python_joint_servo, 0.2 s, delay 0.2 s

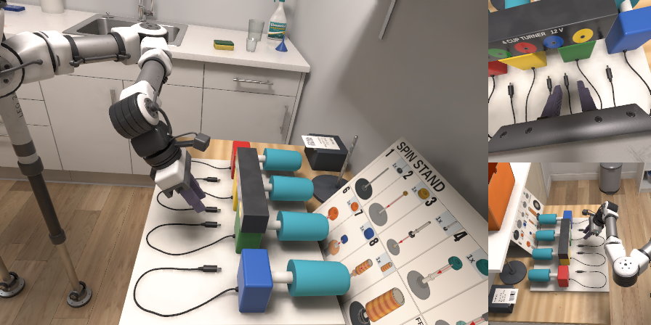R joints -61 91 96 140 126 86 85, 663 -28 111, 52 9 -85, 22 -98 3, 30. Torso joints 607. Camera 756 -500 553, -2 82 -57, 99 11 13
arm.servo_j([-1.063, 1.584, 1.668, 2.446, 2.198, 1.503, 1.490])
arm.gripper.move(0.030)
torso.move(0.607)

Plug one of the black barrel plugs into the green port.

arm.servo_j([-1.069, 1.591, 1.694, 2.447, 2.213, 1.490, 1.520])
